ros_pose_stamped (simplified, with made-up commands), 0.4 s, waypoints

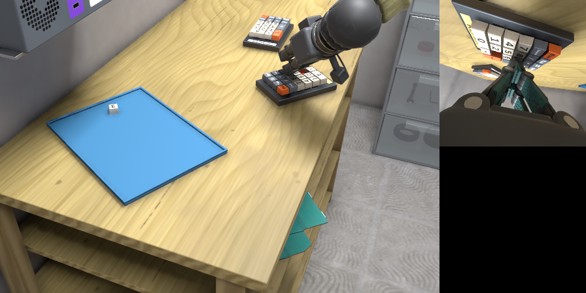R 636 -604 62, 47 -57 -67, 77 64 0, 0. Camera 554 317 539, 19 -77 -61, -97 -25 1
pose: {position: {x: 0.6358, y: -0.6036, z: 0.0617}, orientation: {x: 0.390, y: 0.826, z: -0.173, w: 0.368}}
gripper: {position: 0.0000}

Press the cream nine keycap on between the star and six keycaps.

pose: {position: {x: 0.6379, y: -0.6065, z: 0.0504}, orientation: {x: 0.391, y: 0.827, z: -0.172, w: 0.366}}
gripper: {position: 0.0003}
